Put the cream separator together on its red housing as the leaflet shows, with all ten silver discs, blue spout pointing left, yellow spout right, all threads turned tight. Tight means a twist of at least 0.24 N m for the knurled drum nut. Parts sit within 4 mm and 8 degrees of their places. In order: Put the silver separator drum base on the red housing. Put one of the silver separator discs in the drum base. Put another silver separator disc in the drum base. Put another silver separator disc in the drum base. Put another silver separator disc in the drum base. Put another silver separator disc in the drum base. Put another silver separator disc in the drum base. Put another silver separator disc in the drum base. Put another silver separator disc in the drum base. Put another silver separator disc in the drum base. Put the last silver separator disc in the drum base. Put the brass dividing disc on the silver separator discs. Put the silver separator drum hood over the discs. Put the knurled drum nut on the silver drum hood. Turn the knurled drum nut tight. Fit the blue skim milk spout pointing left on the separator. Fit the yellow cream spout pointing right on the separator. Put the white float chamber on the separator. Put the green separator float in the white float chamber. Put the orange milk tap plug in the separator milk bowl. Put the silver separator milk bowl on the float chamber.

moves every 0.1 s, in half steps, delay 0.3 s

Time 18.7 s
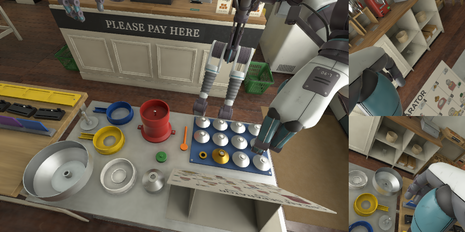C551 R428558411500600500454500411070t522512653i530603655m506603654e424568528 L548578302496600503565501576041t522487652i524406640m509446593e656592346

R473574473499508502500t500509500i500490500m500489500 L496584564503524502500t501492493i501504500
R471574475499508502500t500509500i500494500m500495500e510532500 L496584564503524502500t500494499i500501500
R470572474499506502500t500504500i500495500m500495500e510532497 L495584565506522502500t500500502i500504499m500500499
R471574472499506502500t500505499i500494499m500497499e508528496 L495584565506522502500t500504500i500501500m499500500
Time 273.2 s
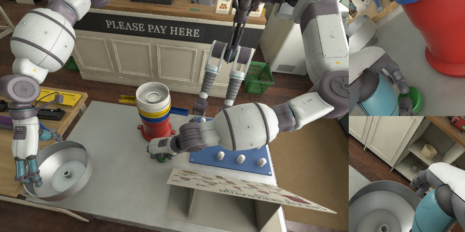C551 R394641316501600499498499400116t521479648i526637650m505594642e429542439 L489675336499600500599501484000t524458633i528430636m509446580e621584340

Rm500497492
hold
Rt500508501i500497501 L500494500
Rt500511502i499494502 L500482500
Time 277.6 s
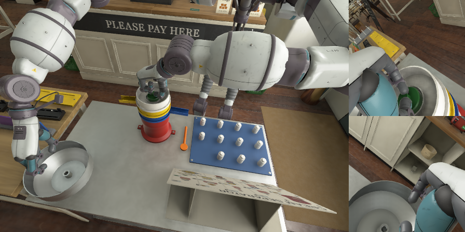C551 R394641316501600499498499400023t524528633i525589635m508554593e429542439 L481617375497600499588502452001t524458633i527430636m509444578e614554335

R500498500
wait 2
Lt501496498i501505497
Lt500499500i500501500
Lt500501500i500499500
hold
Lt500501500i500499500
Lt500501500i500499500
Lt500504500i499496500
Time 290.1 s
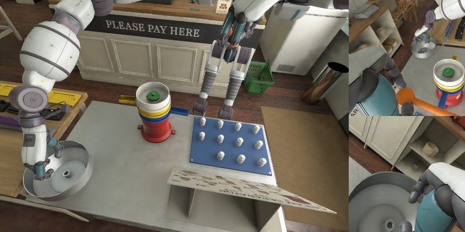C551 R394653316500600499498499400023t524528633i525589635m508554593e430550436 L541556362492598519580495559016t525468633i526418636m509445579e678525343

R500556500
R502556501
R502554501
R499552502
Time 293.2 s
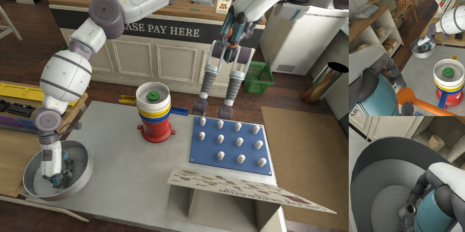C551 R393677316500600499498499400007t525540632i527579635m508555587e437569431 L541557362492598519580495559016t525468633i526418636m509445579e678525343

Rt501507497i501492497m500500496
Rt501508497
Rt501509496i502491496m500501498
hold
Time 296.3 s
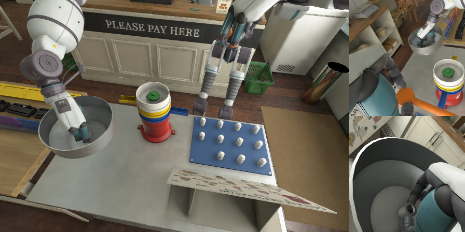C551 R425627337499600498553499415007t525540633i527579636m508556579e420535463 L541557362492598519580495559016t525468633i526418636m509445579e678525343

R553432536501474498500
R555434537501474498500
R559440537501474498500
R564448541501474498500
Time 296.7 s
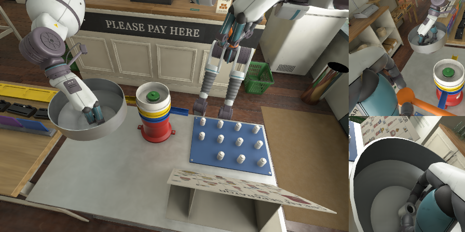C551 R438612345500600498570499429007t525540633i527579636m508556579e419530469 L541557362492598519580495559016t523467633i526417636m509444579e678525343

R568460546501472498500
R571468548501472498500
R574478548501474498500e498492516
R573488549503474500500e499492512
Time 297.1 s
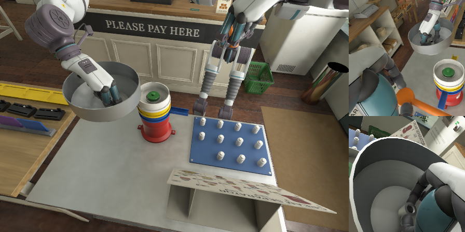C551 R452603354500600498583499444007t525540633i527579636m508556579e418527475 L541557362492598519580495559016t523467633i526417636m509444579e678525343

R574494551503474500500e500494507
R576500549502472497500e499500504
R572500547501470498500
R568508546501470498500
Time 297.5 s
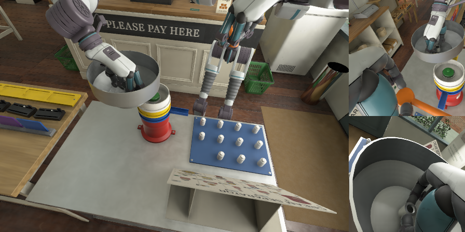C551 R466601363500600499591500458007t525540633i527579636m508556579e418526478 L541557362492598519580495559016t523467633i526417636m509444579e678525343

R555518537501476498500
R537524524501484498500
R519528511 Lt502490496i502512494
R505526503501498498500
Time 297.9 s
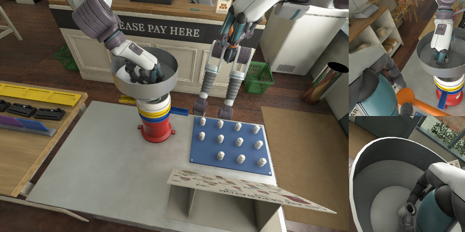C551 R480603372500600498597499477007t525540633i527579636m508556579e417526478 L541557362492598519580495559016t523467633i526417636m509444579e678525343

R500516500
hold
Ri502485492
hold
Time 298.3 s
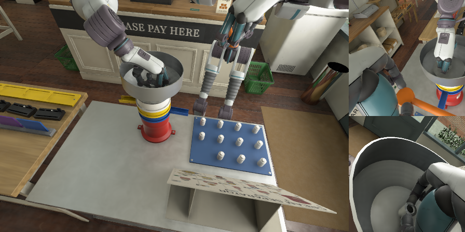C551 R482609373501600499598499481007t525540633i527579636m508556579e417529476 L541557362492598519580495559016t525468633i526418635m509444579e678525343

hold
R499500502500500497500
R497504500499500494500
R497506500499500494500
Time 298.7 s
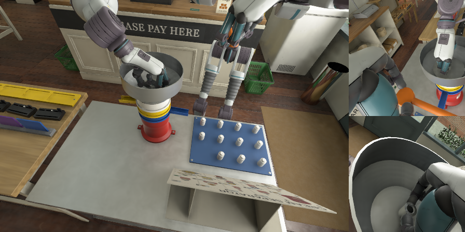C551 R482609373501600499598499480007t525540633i526578635m508556579e417529476 L541557362492598519580495559016t525468633i526418635m509444579e678525343

R500506500
R502506501
R502506501
R502506501
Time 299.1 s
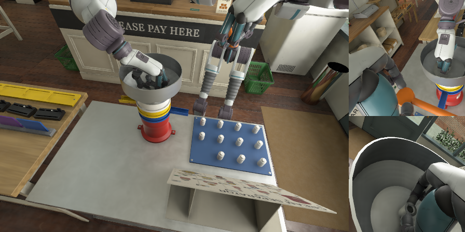C551 R482611373504600498598496480007t525540633i526578635m508556579e417530477 L541557362492598519580495559016t525468633i526418635m509444579e678525343

R500506500e502494494
hold
R500498500
hold
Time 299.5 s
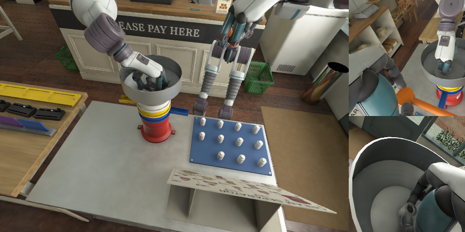C551 R482612373504600498598496481007t525540633i526578635m508556579e417530477 L541557362492598519580495559016t525468633i526418635m509444579e678525343

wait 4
R500500500t500510496i502488494
Rt500504499i501496498
Rt500499500i500501500
hold
Rt500499500
Rt500499500i500500499
Rt500497500i500503499
Rt500492501i499507500m500499504
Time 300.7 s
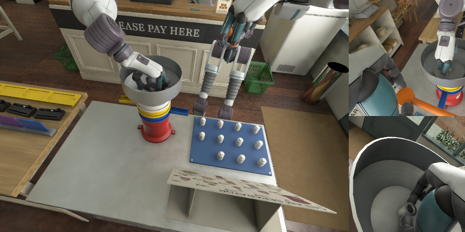C551 R482612373504600498598496480010t525537633i526581635m508556579e417530476 L541557362492598519580495559016t525468633i526418635m509444579e678525343

Rt499492501i499507500m500499508
Rt499495500i499503500m500498509
R500498500m500500507
R500490500i500499500m500500505
R500478500m500501504 L497500500497500500500
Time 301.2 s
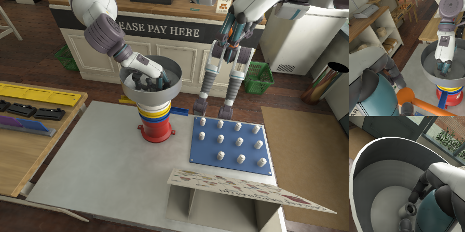C551 R482612373504600498598496480020t525530634i525587635m508554588e417530476 L541557362492598519580495559016t525468633i526418635m509444579e678525343

R500454500 L484498506489500502500
R500430500 L464496513475502504500
R499412502 L438494522457502506500
R499408502 L415494526440502509500e394458473
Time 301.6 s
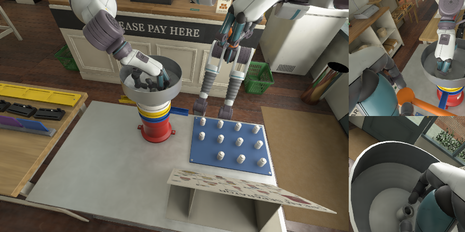C551 R482605373504600498598496480020t524529634i525587635m508554593e417529478 L538556362491599514580499559016t525468633i526418635m509444579e677524342

R493420503 L403496529431504510500e371454474
R482438502500504500500 L399496531427504512500e352456480
R455452507502510501500 L399498531426504514500e339464488
R429460513502514501500 L400500530426504514500e335472498
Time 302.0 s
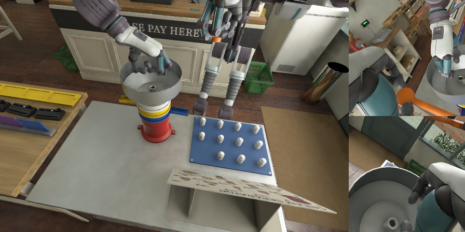C551 R482589374504600498598496481021t524529634i525587635m508555593e418523480 L523555365485596478581525553016t525468633i526418635m509444579e656517337

R411470518502516501500 L400502530426504514500e331480510
R404474520500516503500 L401502528428504515500e333480524
R403480519500516503500 L413510526428504515500e348480531
R404482518500514503500 L427516519428504515500e364486536
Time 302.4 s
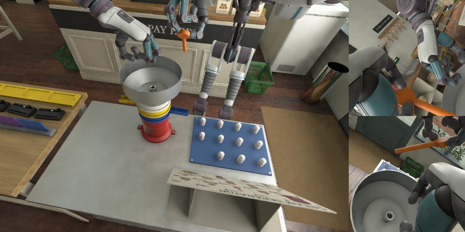C551 R468579376503600498596497472021t524529634i525587635m508555593e417523489 L502554370475570434578556529016t525468633i526418635m509444579e622510337

R408478515500514503500 L441520514441504514500e391514528
R417488517503514502500 L454536509459502510500e425554508
R436486511500510503500 L473544503474502506500e459582495
R459490505500506503500 L493556500486500502500e491604481
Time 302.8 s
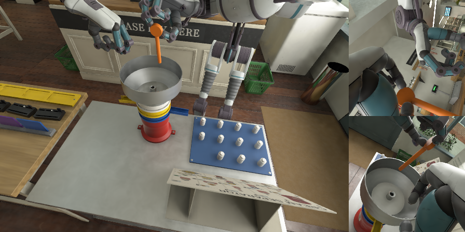C551 R445575381502600498591498460021t524529634i525586635m508555593e417525498 L484556374466525409570571493016t525468633i526418635m509444579e594509344

R484496501 L501566498e508622479
R498496499 L504564498e517620483
L501558498e522608486
L500540500e520582492
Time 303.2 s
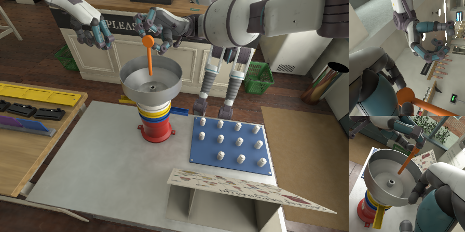C551 R437573383501600498590498456021t524529634i525586635m508555593e417526501 L481565374466516407569572487016t525468633i526418635m509444579e589530341

L499520502e512542497
hold
L500500500
hold
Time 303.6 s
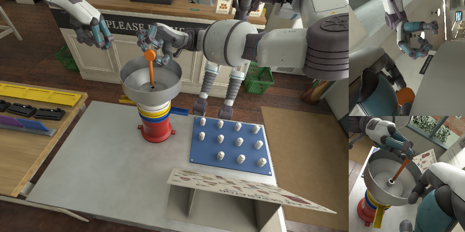C551 R438573383500600499590499456021t524529634i525586635m508555593e417526501 L482574374466516407569572487016t525468633i526418635m509444579e592548340

hold
hold
L500502500501498498500
L499504502504492498500e492528504
L499506502505488496500e491542506
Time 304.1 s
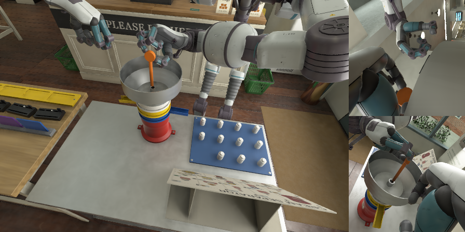C551 R438573383500600499590499456021t524529634i525586635m508555593e417525501 L482574374466516407569572487016t525468633i526418635m509444579e593548340

L500510500e499542504
L500510500e506534502
L500512500e509534501
L500510500e509534501
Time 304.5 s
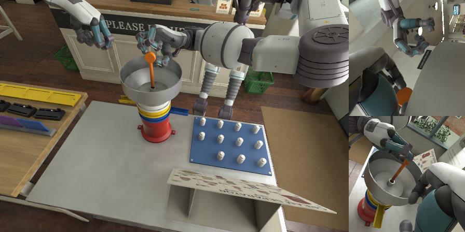C551 R437573383500600499590499456021t524529634i525586635m508555593e417525501 L482576374472519406571570493016t525468633i526418635m509444579e592554341

L500510500e512532501
L500512500e510534503
L500510500e510532503
L500512500e512534504
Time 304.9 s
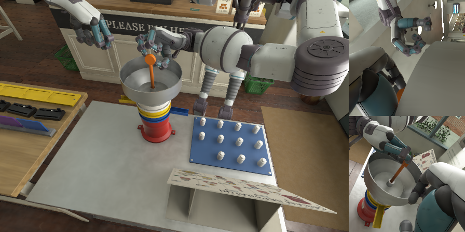C551 R438573383500600499590499456021t524529634i525586635m508555593e417526501 L482578374472519406571570493016t525468633i526418635m509444579e594562341

L500510500e511534505
L500510500e511534505
L500512500e511534505
L500510500e511532505
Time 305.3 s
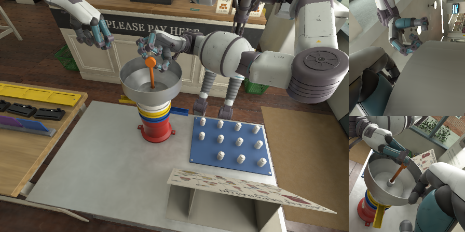C551 R438573383500600499590499456021t524529634i525586635m508555593e417525501 L482580374472519406571571493016t525468633i526418635m509444579e596569342

L500510500e511532505
L500510500e509526504
Lt499491497
L500500500
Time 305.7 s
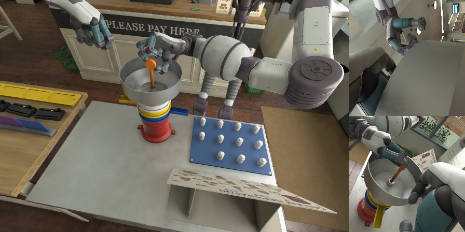C551 R438573383500600499590499456021t524529634i525586635m508555593e417526501 L482583374472519406571571493016t525468633i526418635m509444579e598576343

hold
hold
hold
hold
hold
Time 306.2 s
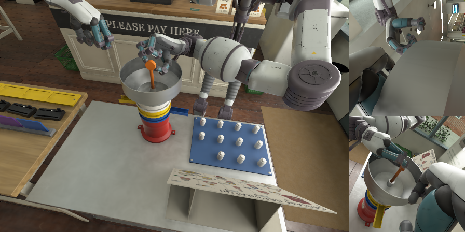C551 R438573383500600499590499456021t524529634i525586635m508555593e417526501 L482583374472519406571571493016t524467633i526418635m509444579e599578343

Lt500495498i501507497
Lt500499500i500501500
Lt500501500i500499500
hold
Lt500501500i500499500
Lt500502500
Lt500505500i499496500
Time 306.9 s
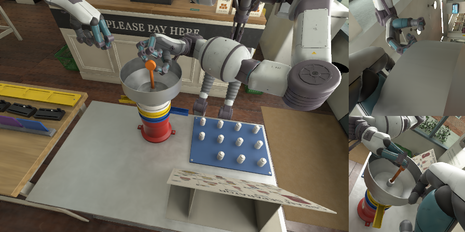C551 R438573383500600499590499456021t524529634i525586635m508555593e417526501 L482583374472519406571571493018t524469634i525416636m509444579e599577343

Lt500508499i499492499m500501506
Lt500508499i499494499m500500507
Lt500506500m500500507
L503498507t500503500m500500507
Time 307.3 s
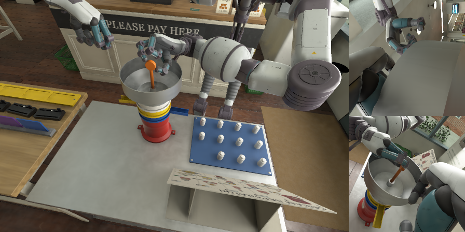C551 R438573383500600499590499456021t524529634i525586635m508555593e417526501 L482583374472519406571571493026t524474633i525411636m509445580e599577343

L506492516t500501500m500501506e498516506
L506474519t500499500m500501505
L503448512t500498500
L500428503500500500500t500497500e491464491
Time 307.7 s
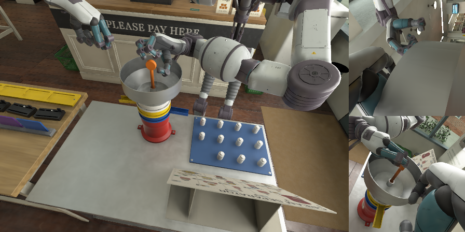C551 R438573383500600499590499456021t524529634i525586635m508555593e417526501 L482582375472519406571571493033t524480633i525408635m509445590e598579344

L501426498504500498500t500497500e493460490
L510434497512500497500e501470491
L526448494527500493500e516488492
L544462490544500490500t500499500e530502492
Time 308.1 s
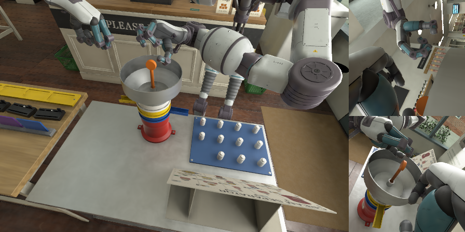C551 R438573383500600499590499456021t524529634i525586635m508555593e417526501 L483567377472522407571570495029t524476633i524408635m509446593e597574343

L556472486560500484500e535516496
L566476480571500479500e538526498
L577482479575500477500e542532500
L585488474577500479500e543536501
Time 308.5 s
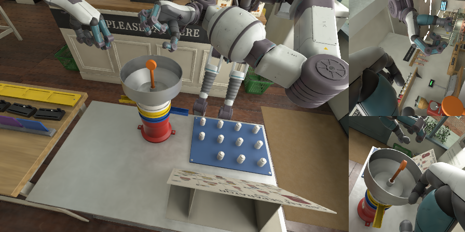C551 R438573383501600499590499456021t524529634i525586635m508555593e417526501 L493561375476556421578560518028t524475633i524408635m509446593e602573341

L589490472577498479500e541538505
L587494471574498479500e547520499
L577494474567500479500e570478484
L562498478554500482500e578458477
